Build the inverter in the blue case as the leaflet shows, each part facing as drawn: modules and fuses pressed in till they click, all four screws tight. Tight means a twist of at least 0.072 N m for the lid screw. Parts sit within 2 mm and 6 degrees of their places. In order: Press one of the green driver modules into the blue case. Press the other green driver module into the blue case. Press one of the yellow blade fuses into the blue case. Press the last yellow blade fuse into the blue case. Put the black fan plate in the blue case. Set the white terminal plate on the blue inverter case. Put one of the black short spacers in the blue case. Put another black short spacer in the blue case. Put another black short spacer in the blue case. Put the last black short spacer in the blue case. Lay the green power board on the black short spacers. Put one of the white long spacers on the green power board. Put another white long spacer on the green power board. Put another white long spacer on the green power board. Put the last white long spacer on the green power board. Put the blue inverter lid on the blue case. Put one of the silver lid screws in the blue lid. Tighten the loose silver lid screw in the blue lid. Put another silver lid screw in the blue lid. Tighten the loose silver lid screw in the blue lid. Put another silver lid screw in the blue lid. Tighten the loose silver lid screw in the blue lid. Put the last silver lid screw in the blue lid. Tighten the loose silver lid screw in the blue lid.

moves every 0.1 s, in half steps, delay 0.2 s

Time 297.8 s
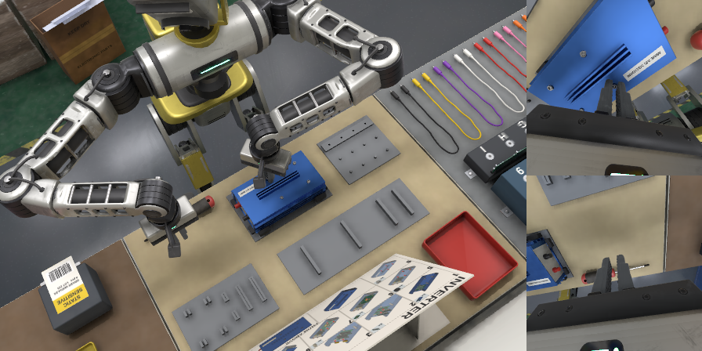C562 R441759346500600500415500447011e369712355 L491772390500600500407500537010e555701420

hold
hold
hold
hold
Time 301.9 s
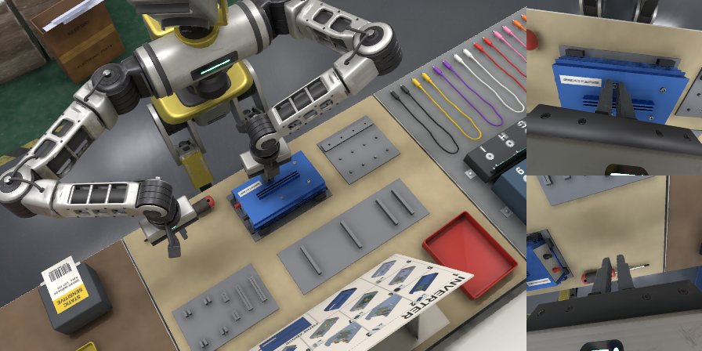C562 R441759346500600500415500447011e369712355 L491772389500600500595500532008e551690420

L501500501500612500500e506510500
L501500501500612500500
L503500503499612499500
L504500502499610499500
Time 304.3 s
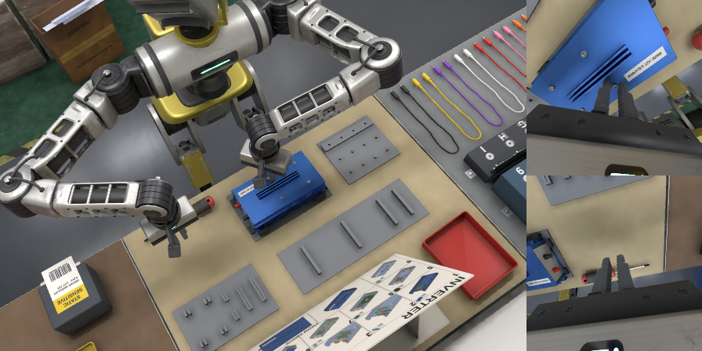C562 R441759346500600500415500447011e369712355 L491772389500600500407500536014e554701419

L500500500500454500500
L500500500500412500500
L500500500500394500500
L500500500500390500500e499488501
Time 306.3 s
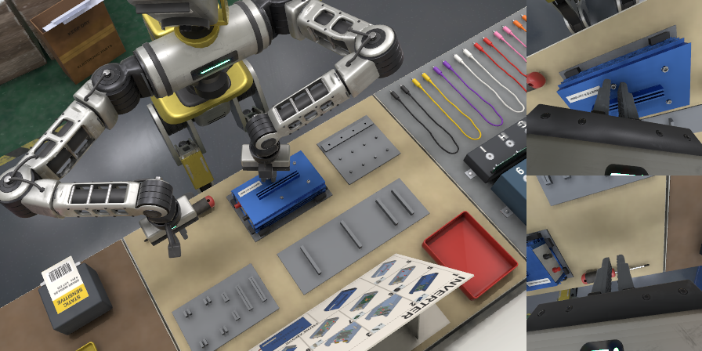C562 R441760346500600500415500447011e369712355 L491772389500600500600500507014e552692420

L500500500501390499500
L500500500501398499500e489480499
L500500500500436500500
hold
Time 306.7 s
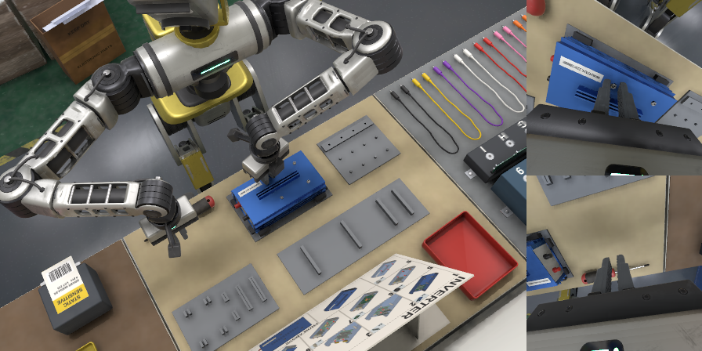C562 R441759346500600500415500447011e369712355 L491772390500600500563500578014e551689420

L500500500500496500500
L500500500500500500486
hold
hold
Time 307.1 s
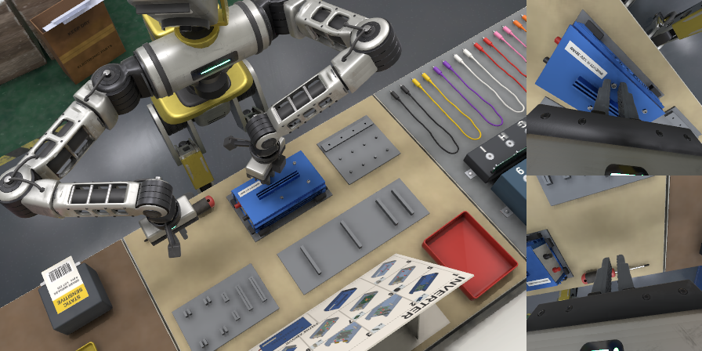C562 R441759346500600500415500447011e369712355 L491772389500600500546500589013e550687420

hold
L500500500500508500500
L500500500500546500500
L501500501500588500500
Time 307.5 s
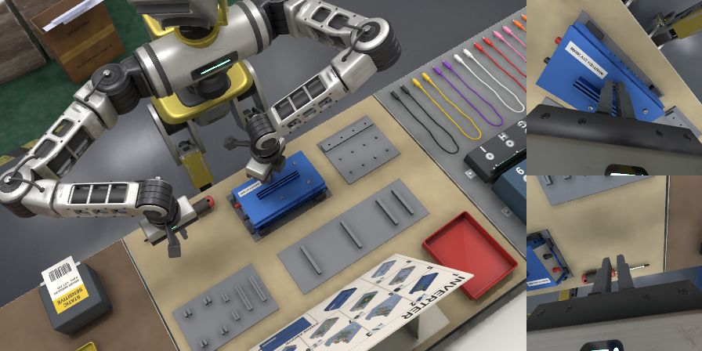C562 R441759346500600500415500447011e369712355 L491772389500600500547500588007e550687420

L501500501500606500500
L501500501500610500500
L501500501500610500500e504510499
L501500501499610499500
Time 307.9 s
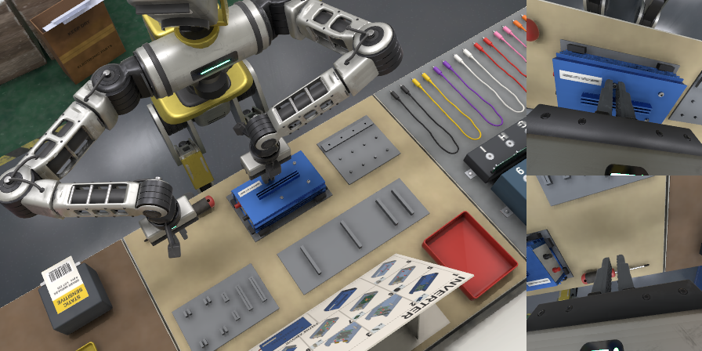C562 R441759346500600500415500447011e369712355 L491772389500600500591500542007e551690420

L501500501499610499500
L501500501500610500500
L503500503500610500500
L504500502500610500500
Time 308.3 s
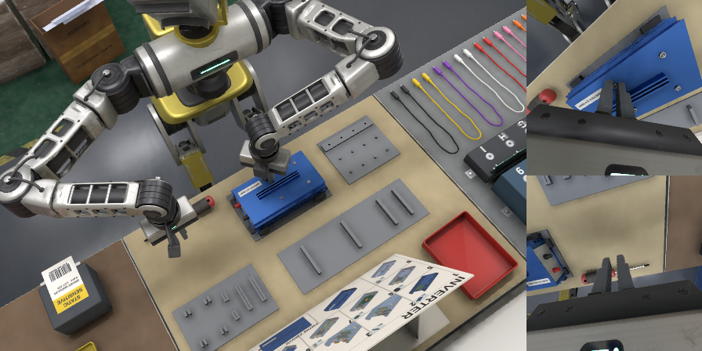C562 R441759346500600500415500447011e369712355 L491772389500600500592500460007e552693419

L504500502500610500500e500506500
L504500502500610497500
L504500502499610499500
L503500500499610499500
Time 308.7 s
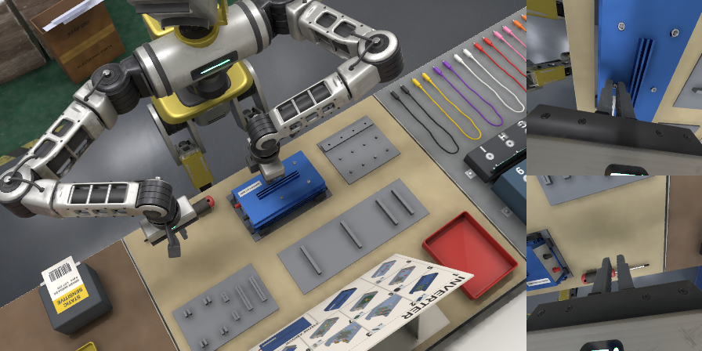C562 R440759346500600500415500447011e369712355 L490772389499600500542500409007e553696420

L503500500499610499500
L503502500499612499500e503508500
L501502501500610500500
L501502501500610500500
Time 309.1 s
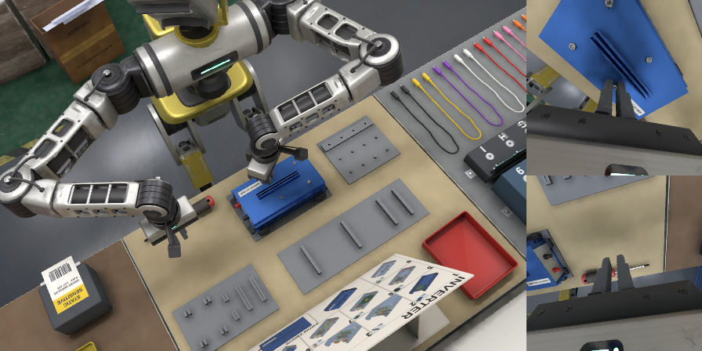C562 R441759346500600500415500447011e369712355 L491772389500600500452500412007e554699420

L501502501501612499500
L501502501500612497500e497502497
L501502501499610499500
L503500500500602500500
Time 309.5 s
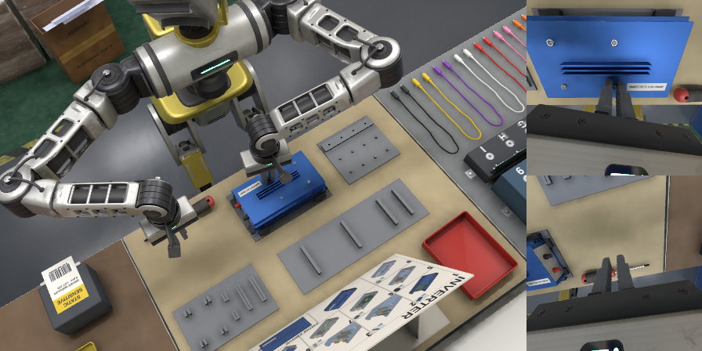C562 R441759346500600500415500447011e369712355 L491772389499600500405499467008e555701420

L503500500500564500500
L503502500500524500500
hold
hold
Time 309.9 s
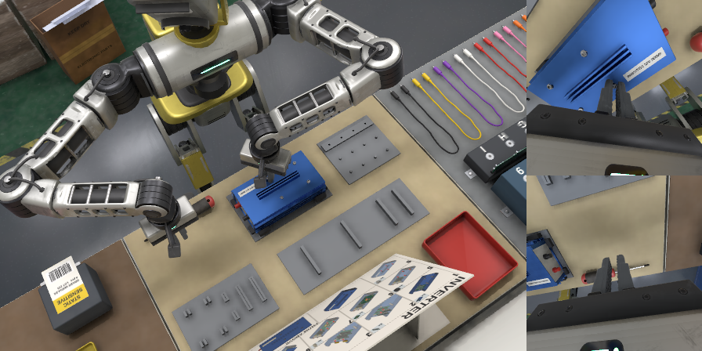C562 R441759346500600500415500447011e369712355 L491772390499600500407500536007e555702420

L501502499501498499514
L501502499501498499507
hold
L500500500
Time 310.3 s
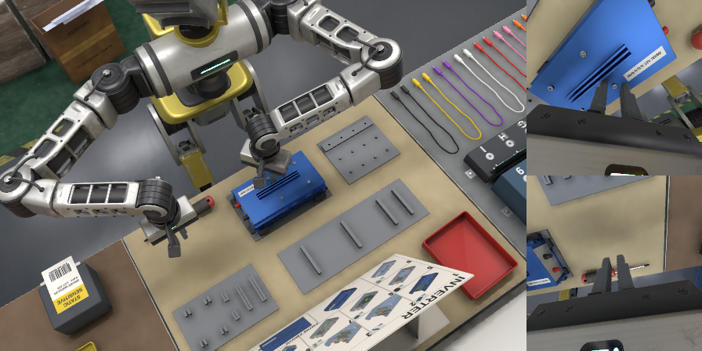C562 R441759346500600500415500447011e369712355 L491772389500600501407500537021e555702420

L500496500
L501480501
L510462505499496501500
L535456517499488501500
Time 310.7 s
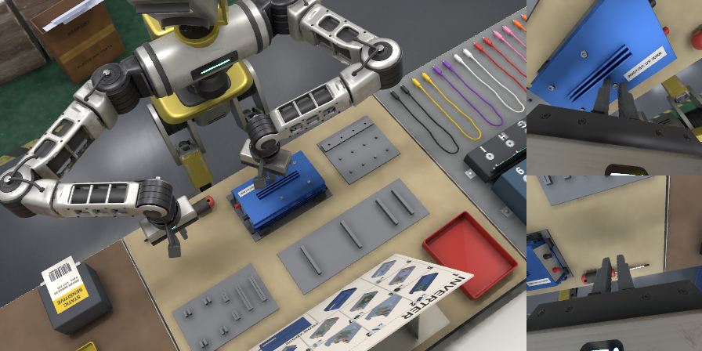C562 R441759346500600500415500447011e369712355 L491771389500600501407500536014e555702419

L562462530500478500536
L580470541501472499500e555480579
L587480546501470499500e555484591
L588484544500468500500
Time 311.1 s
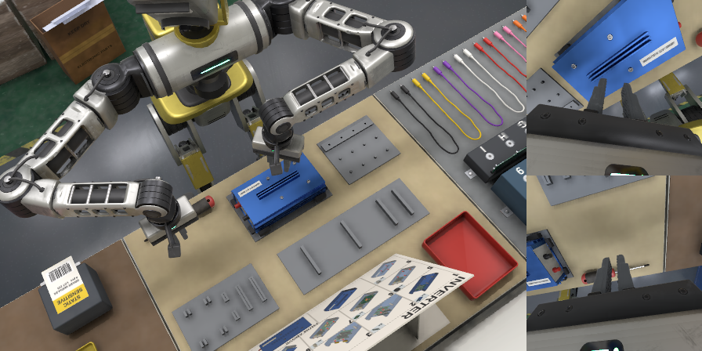C562 R441759346500600500415500447011e369712355 L501762394499600500403499525041e561698428

L588484544500468500500
L590486546501470499500
L587486543501470499500
L575488538501474499500
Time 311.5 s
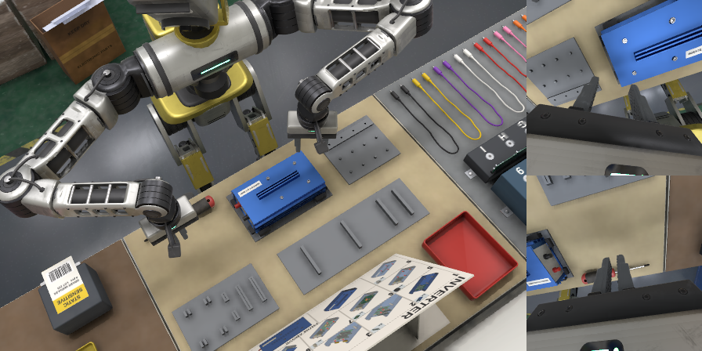C562 R441759346500600500415500447011e369712355 L520758404499600499400499501050e573696449

L561488531501480499500
L543492521501484499500
L528496513500490500500e500500530
L514498506
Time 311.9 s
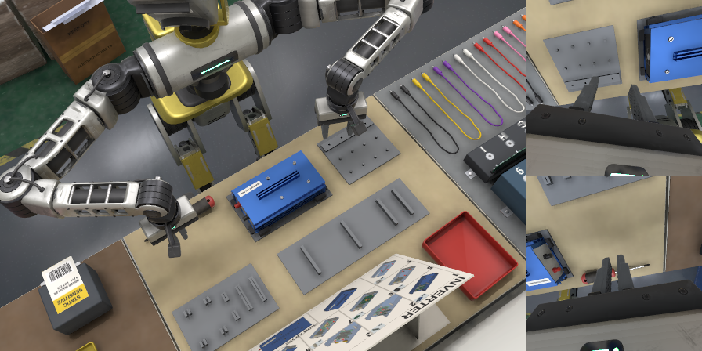C562 R441759346500600500415500447011e369712355 L536756412499600500401499483050e578700469

hold
hold
hold
hold
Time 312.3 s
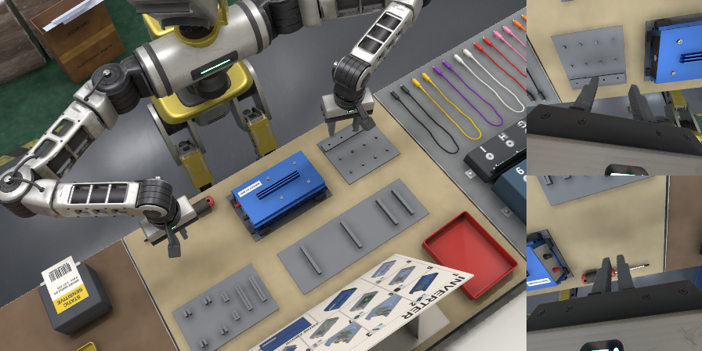C562 R441759346500600500415500447011e369712355 L538755413499600500402499480050e578700473

hold
hold
hold
hold
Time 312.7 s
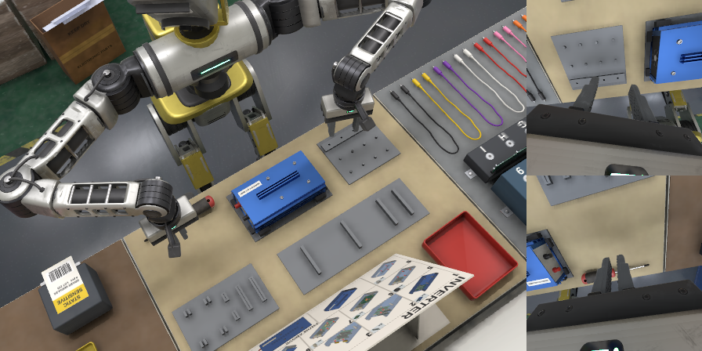C562 R441759346500600500415500447011e369712355 L538755413500600500402499480050e578700473

hold
hold
hold
hold
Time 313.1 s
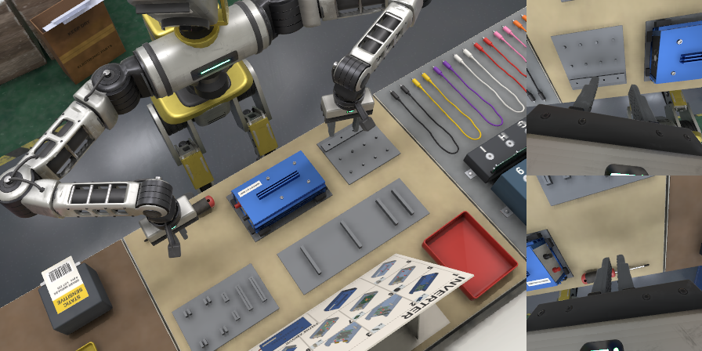C562 R441759346500600500415500447011e369712355 L538755413500600500402499480050e578700473

done
